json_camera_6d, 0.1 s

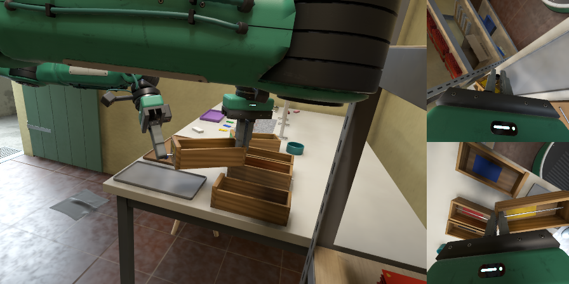R 70 8 661, -10 93 35, -95 2 -32, 6. L -121 25 622, 28 93 -24, -30 32 90, 11. Camera 358, 9 -93 -36
{"right": {"position": [0.070, 0.008, 0.661], "rotation": [0.302, 0.363, -0.882, -0.948, 0.020, -0.316], "gripper": 0.006}, "left": {"position": [-0.121, 0.025, 0.622], "rotation": [-0.913, 0.183, -0.364, -0.296, 0.318, 0.901], "gripper": 0.011}}

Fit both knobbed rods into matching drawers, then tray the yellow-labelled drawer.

{"right": {"position": [0.070, 0.007, 0.661], "rotation": [0.298, 0.364, -0.882, -0.950, 0.019, -0.313], "gripper": 0.000}, "left": {"position": [-0.148, 0.026, 0.614], "rotation": [-0.915, 0.181, -0.362, -0.293, 0.320, 0.901], "gripper": 0.000}}
